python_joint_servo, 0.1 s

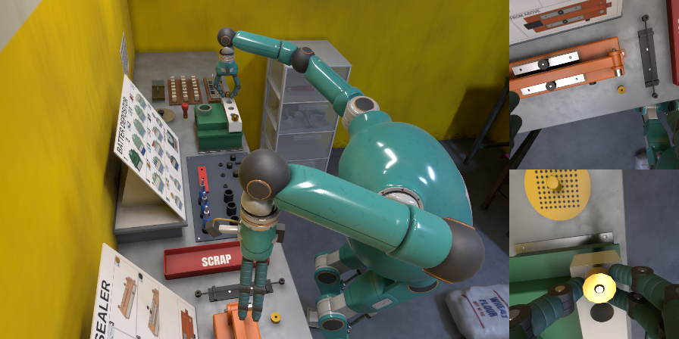R joints 115 83 -78 57 99 -100 168, 574 -509 140, -2 0 -100, -98 -22 2, 17, tips 0 -15 145, 12 21 147, -12 18 146. L joints 40 132 1 86 -50 104 -81, 394 464 301, 0 0 -100, 0 -100 0, 126, tips 0 75 145, 12 -74 147, -12 -74 147. Torso joints 377. Base. Camera 397 858 862, 2 -78 -63, -99 -8 7
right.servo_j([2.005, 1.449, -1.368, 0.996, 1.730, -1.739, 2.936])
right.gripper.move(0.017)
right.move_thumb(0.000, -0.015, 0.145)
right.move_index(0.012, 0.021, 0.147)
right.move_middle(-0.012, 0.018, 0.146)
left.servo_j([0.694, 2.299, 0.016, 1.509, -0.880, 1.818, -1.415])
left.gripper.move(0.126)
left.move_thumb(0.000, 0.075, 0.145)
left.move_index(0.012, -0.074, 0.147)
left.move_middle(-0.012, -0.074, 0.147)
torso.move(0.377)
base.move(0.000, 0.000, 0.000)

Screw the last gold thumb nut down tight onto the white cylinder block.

right.servo_j([2.007, 1.450, -1.367, 0.993, 1.727, -1.739, 2.935])
right.gripper.move(0.003)
right.move_thumb(0.000, -0.003, 0.141)
right.move_index(0.012, 0.011, 0.143)
right.move_middle(-0.012, 0.012, 0.144)
left.servo_j([0.694, 2.299, 0.015, 1.511, -0.880, 1.817, -1.414])
